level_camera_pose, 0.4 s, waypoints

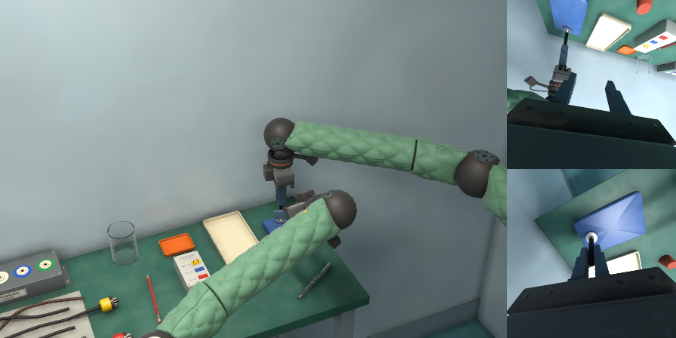R 44 1267 1633, 0 100 0, 21 0 -98, 11. L 57 1146 1433, -47 54 69, -84 -5 -54, 54. Camera 1364, -1 58 81, 100 2 0
R511817658500600500521500402011 L514787608453554569416495446054

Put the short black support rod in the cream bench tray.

R511816658500600500590500456000 L526790618443527578419497442040
